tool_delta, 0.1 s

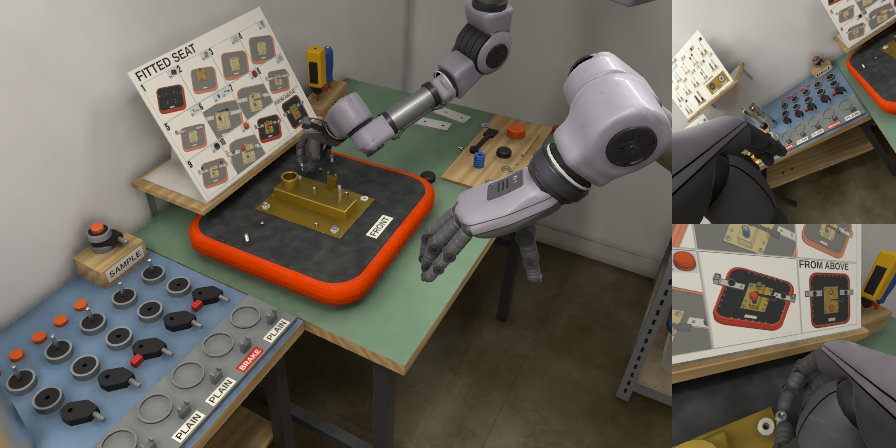R -103 809 1244, -38 91 -15, -24 6 97, 0, tips 15 35 108, 22 56 109, 5 44 72, -11 40 64, -27 38 58. L 155 493 542, -2 100 -9, 97 0 -25, 96, tips 15 12 123, 26 -105 124, 5 -106 125, -16 -106 122, -40 -102 103. Base. Camera 893, -2 62 79, 100 3 0

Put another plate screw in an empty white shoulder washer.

R499501507499502502499t501500499i500500500m500500500r500500500l500500501 L500500500t500500500i500500500m500500500l500500500 B500500500
